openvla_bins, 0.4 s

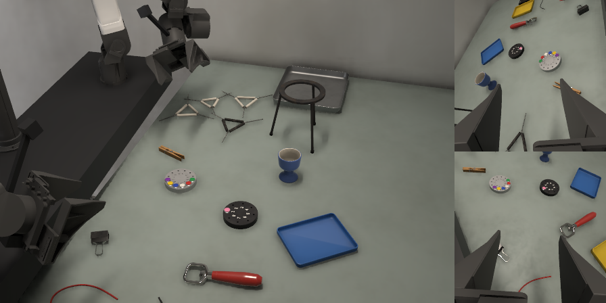R -229 69 842, 64 16 75, 67 37 -64, 75. L -119 -174 1168, 21 87 -44, -91 34 24, 75. Camera 728, -3 -80 -60

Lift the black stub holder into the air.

146 128 135 87 101 105 255 132 134 136 134 180 113 117
